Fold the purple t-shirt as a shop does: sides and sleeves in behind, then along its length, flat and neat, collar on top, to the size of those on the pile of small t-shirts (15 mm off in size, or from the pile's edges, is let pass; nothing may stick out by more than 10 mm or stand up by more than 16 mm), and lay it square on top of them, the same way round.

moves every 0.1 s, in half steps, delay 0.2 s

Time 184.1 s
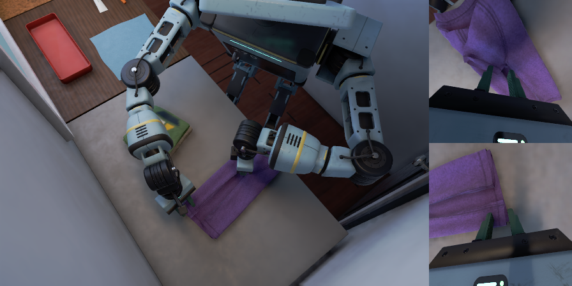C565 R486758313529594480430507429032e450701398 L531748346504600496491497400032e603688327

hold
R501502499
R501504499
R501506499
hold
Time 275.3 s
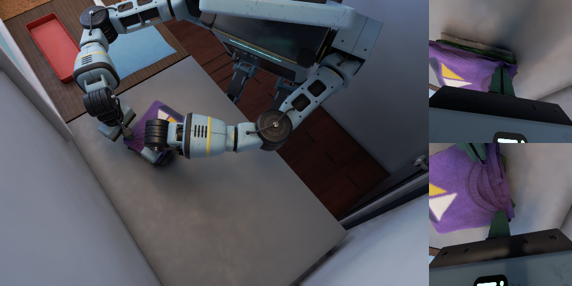C565 R436747371519598498446509416000e412698448 L461745359488597519446509417003e545694352

R499500499
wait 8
R500494500
R501488499
R504484501499500501500
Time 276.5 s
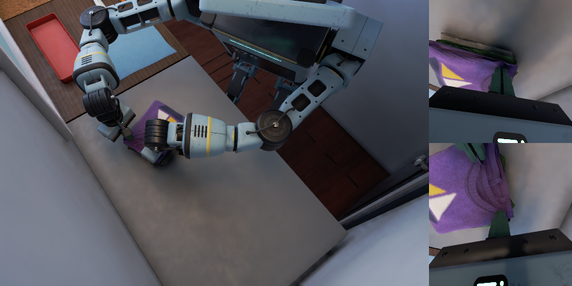C565 R436747371519598498446509416000e412698448 L461745359488597519446509417003e545694352

R507486507497500503500
R510492510494500509500
R513498513492500511500
R511506511494500509500
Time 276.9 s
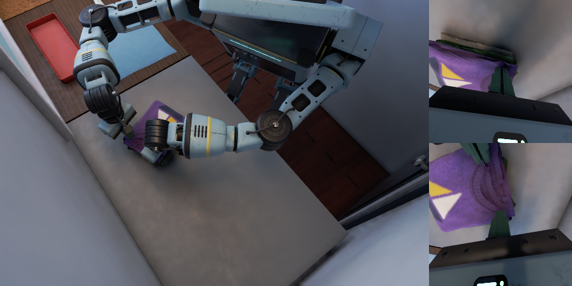C565 R437744372517598496446506416000e412697449 L461745359488597519446509417003e545694352

R506514508496500504500
R503518503
R501516501500500500500
R501510501
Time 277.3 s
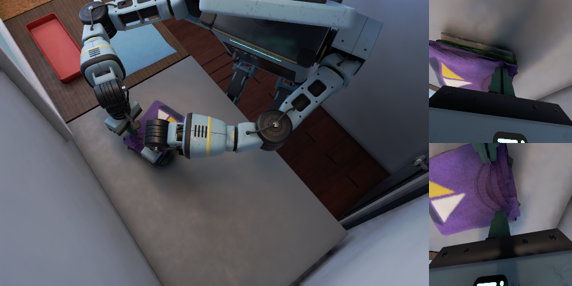C565 R439746374512599492446500416000e411697452 L461745359488597519446509417003e545694352

R500504500
hold
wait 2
R497502497 L499496499497500503500
R496502496 L496494496493500504500
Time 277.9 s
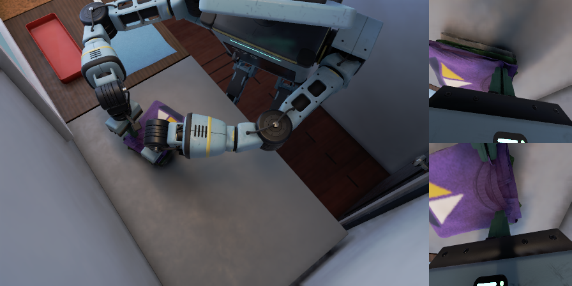C565 R439747374512599492446500416000e411698452 L461745359488597519446509416003e545694352

R496502493 L496494493493500504500
R494502492 L496498493
R494502492 L497500492499500501500
R494502492 L497500492
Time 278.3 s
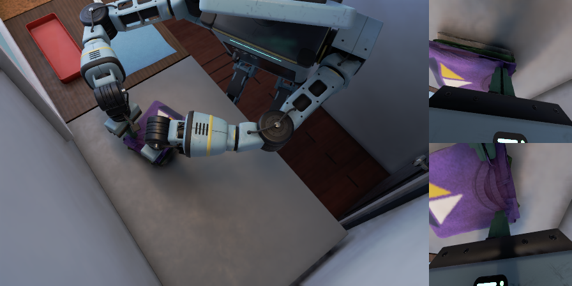C565 R438748373512599492446500416000e411698452 L460744358485598515445505416003e545693351

R494502492 L496500490
R496502493 L494500492
hold
R499500499 L499500499
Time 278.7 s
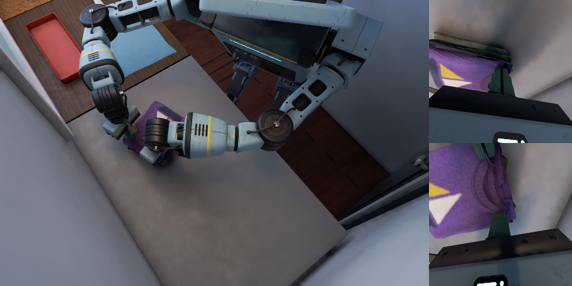C565 R437748371512599493446500416000e412698450 L459744356485598515445504416003e545693352

R499500499
hold
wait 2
R497502497 L499502499499500501500
R496502496 L497502494496500501500
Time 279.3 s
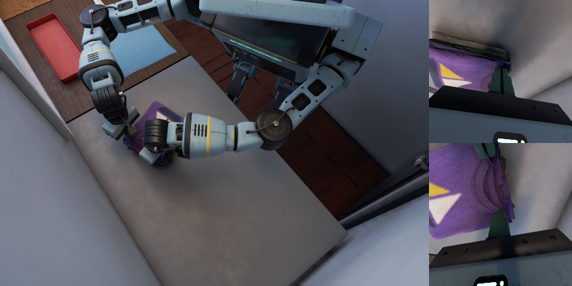C565 R437748371512599492446500416000e412698450 L459744355485598515445504416003e544693352

R497502494 L496502493496500501500
R497502494 L496502493496500501500
hold
R499500499 L499502499499500501500
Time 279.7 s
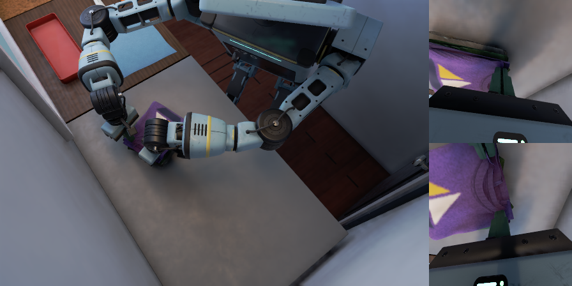C565 R436748370512599492446500416000e412698449 L458744355484598513445502416003e544693352

L500500500
hold
hold
L500500500500500500511
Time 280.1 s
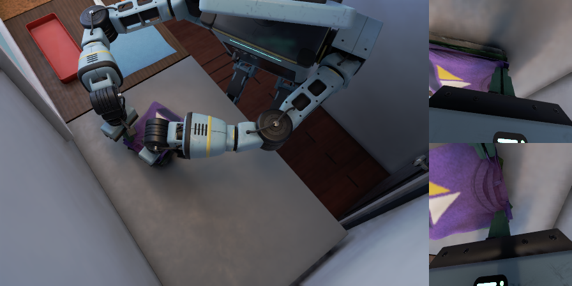C565 R436748370512599492446500416000e412698449 L458745354483598512445500416003e545693352

hold
hold
hold
hold
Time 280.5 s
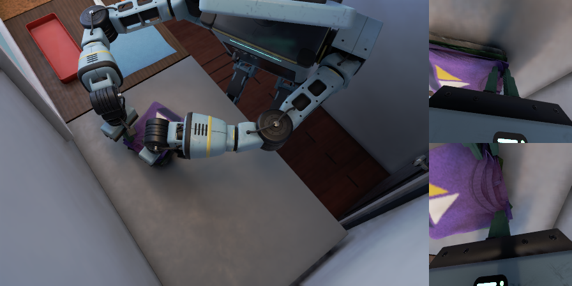C565 R436748370512599492446500416000e412698449 L458745354483598512445500416014e545693352

hold
R499496499 L494504494494500506500
R499490499 L490506487489500511500
R500486497 L491506486486500512500
R501484499 L490504487489500509500
R500486500 L489504489
R499488501 L490504487499500501500
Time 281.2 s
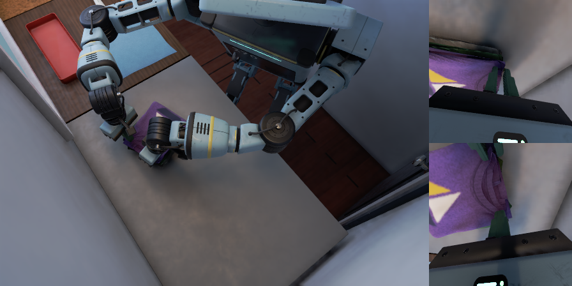C565 R436747369512599492446500416000e412698449 L457745353478597506446493416014e547693350

R500488500 L491502489
R500488500 L491502489
R500492500
R500498500
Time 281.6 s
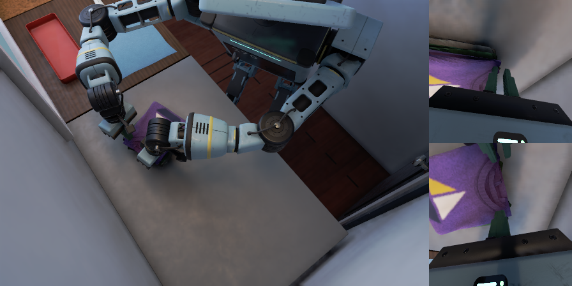C565 R436743369512599492446500416000e412697449 L455746350475597503446489417014e546693351

hold
L499500499
hold
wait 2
R501488501 L500486500
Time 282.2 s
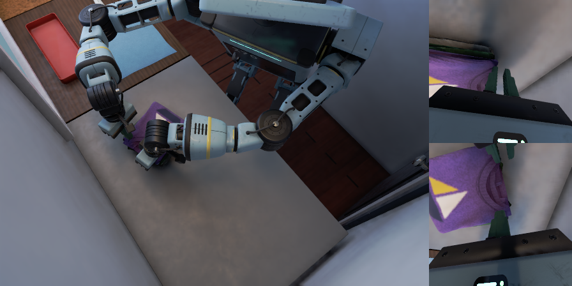C565 R436742369512599492446500416000e412696449 L454746349475597503446488417014e545693352

R504476504 L500470500
R507468507499500499500 L501458501501500499500
R511468511499500496500 L506454508504500496500
R514470517497500494500 L513456521504500493500e496470499
R517474522496500493500e492486526 L520462536506500491500e503472494
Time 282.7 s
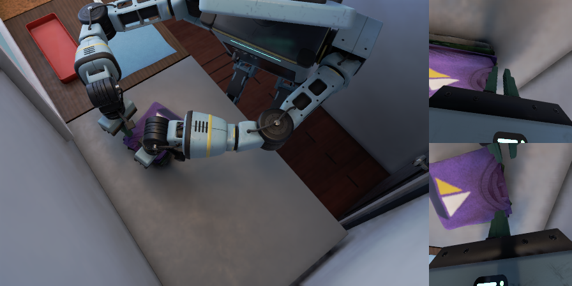C565 R437738370512599492446500416000e412695449 L454740349475597503446489417014e545691352

R519478529496500493500 L530468549507500490500
R520482531496500493500 L538474559507500490500
R519490527496500493500 L536484555506498491500
R513498521 L528494543
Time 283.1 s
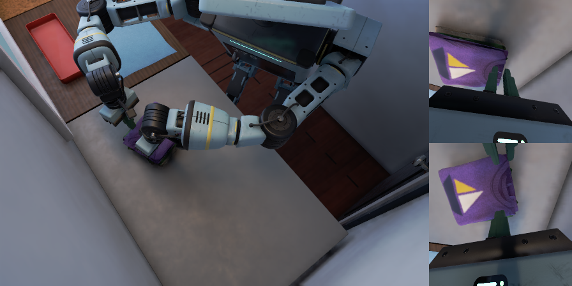C565 R440732375517598489446500416000e410692454 L459732356481598507445496416014e546685350

R507500513500500497500 L515500525503500497500
hold
hold
L500500500
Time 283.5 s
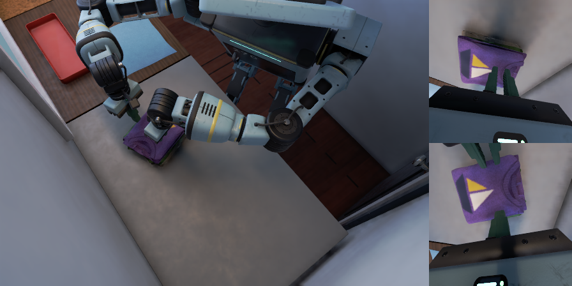C565 R444731380520597487446500416000e409692459 L465730366485598509446500416014e548685348

R501500501500500500524 L501500501500500500510
R507500510 L506500511
R513502521 L512502522
R522506532 L519506535
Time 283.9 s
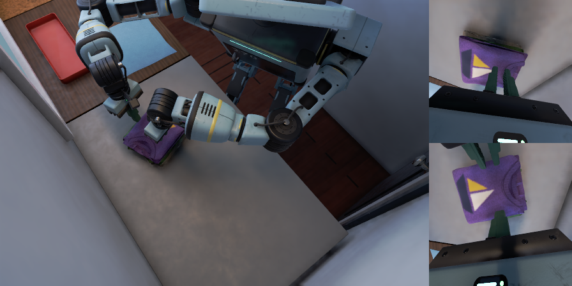C565 R444731380520597487446500416002e409692459 L465730366485598510446500416018e548685348

R527512541 L523510542e507502493
R529516545 L526514545e507502493
R529520542 L526518545e506508494
R526526539 L526526542e510516493
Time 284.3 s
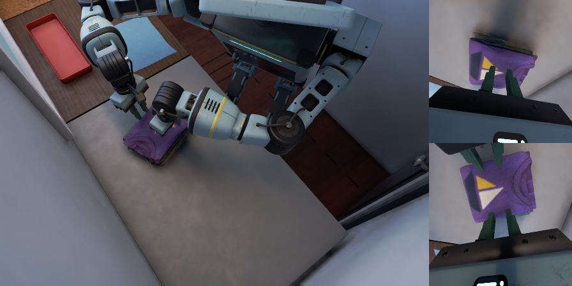C565 R447732385520597487446500416024e409692464 L468731372485598510446500416024e550686346

R523530536 L523530536e508516494
R517528528 L516530527
R510524515 L509524517
R504514507 L504514507
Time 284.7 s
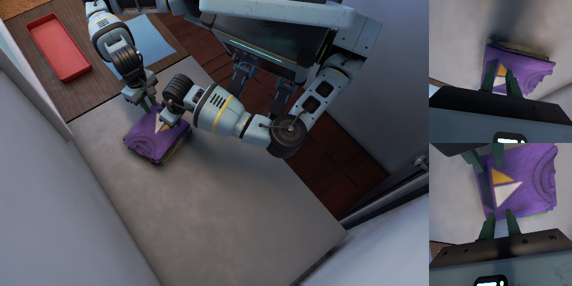C565 R454737395520597487446500416024e409693471 L474736382485598509446500416024e552689345

hold
hold
hold
R500502500 L500502500
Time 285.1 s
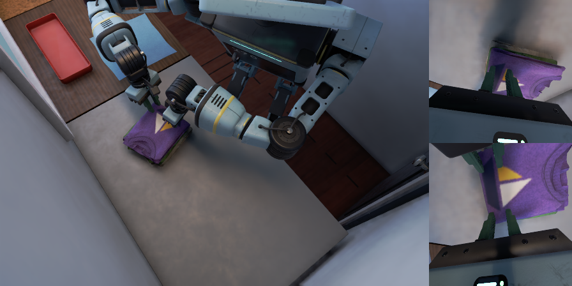C565 R455741397520597487446500416024e409694473 L475740384485598510446500416024e552690345

R500506500 L500506500
R500510500 L500508500
R500510500 L500510500
R500510500 L500510500
R500510500 L500510500
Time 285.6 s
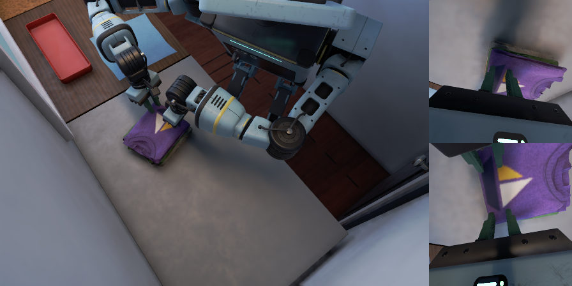C565 R455742397520597487446500416024e409694473 L475741384486598510446500416024e552691345

R500512500 L500512500
R500512500 L500512500
R500512500 L500512500
R500510500 L500512500
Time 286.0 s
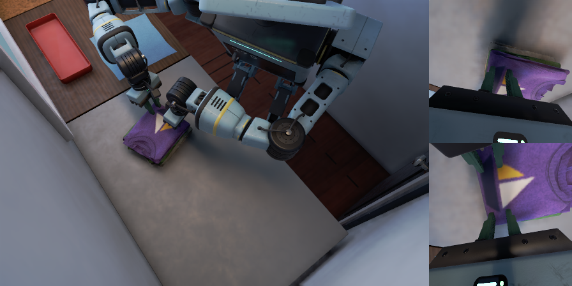C565 R455745397520597487446500416024e409695474 L475743384485598510446500416024e552692345

R500510500 L500512500
R499510499 L500510500
R499508499 L500508500
hold
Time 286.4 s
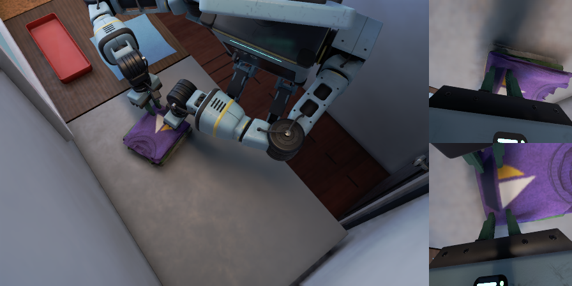C565 R455747397520597487446500416024e409696474 L475746384485598510446500416024e552694345

R500500500 L500500500
hold
hold
hold
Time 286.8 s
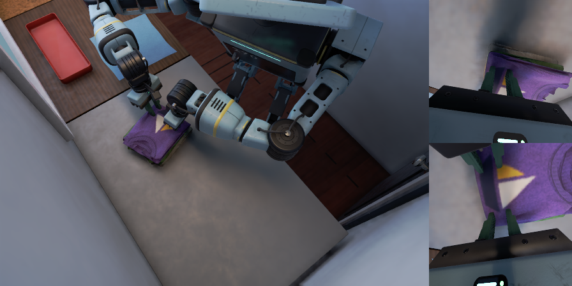C565 R455747397520597487446500416024e409696474 L475746384485598510446500416024e552694345

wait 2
R500490500 L501492499
R500478500 L501478499
R500466500 L500466497
R499456499 L500458497
R497456494 L497454494
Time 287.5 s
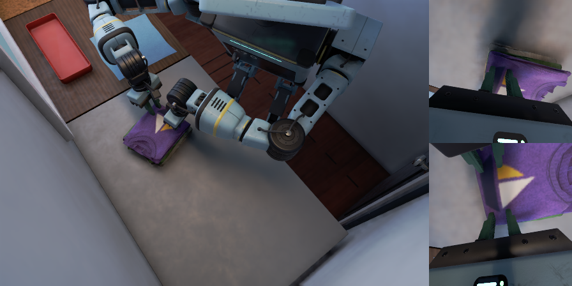C565 R455745397520597487446500416024e409695473 L475743384485598510446500416024e553693345

R494458489 L493456487
R487460479 L487462479
R481464471 L483466472
R483472472 L483472472
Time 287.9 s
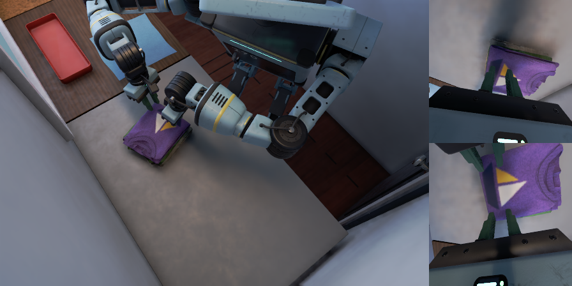C565 R454735396520597487446500416024e409693472 L475734383485598510446500416024e552688345

R486482480 L486482478
R491492489 L491490489
hold
L500500500
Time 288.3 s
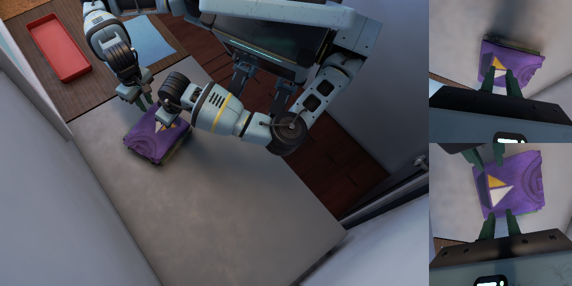C565 R451729390521597487446500416024e409692467 L471728377486598510446500416024e551685346

hold
R501502501499500501504 L501502501500500500504
R513510515494500503500 L512510517496500501500
R525520532492500506500 L523522531489500503500e510498493
R527526541490500507500 L527526538487500504500e504498496
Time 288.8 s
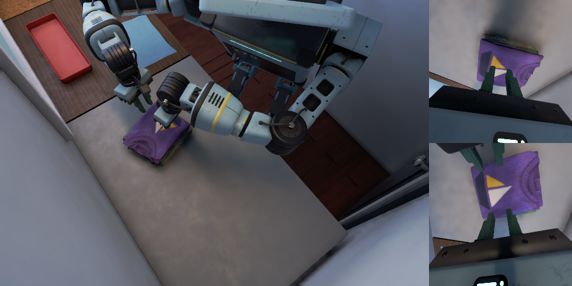C565 R451729390520597487446500416028e409692467 L471728377485598510446500416024e551685346

R527530541492500506500 L526528539489500503500e501500499
R526532539493500504500 L525532538492500503500
R523530536493500504500 L522530535493500502500
R514520522 L514520522
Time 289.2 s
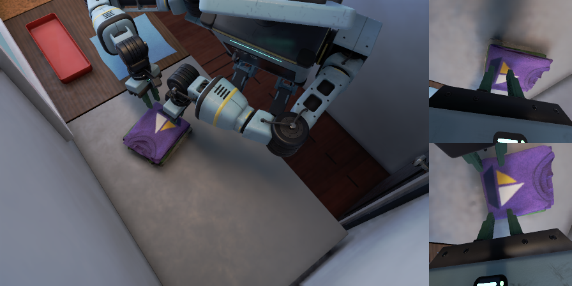C565 R456734398516597480446492416028e409692475 L476733384483599501446492416028e552685345

hold
R500500500 L500500500500500500500
R500500500
L500500500
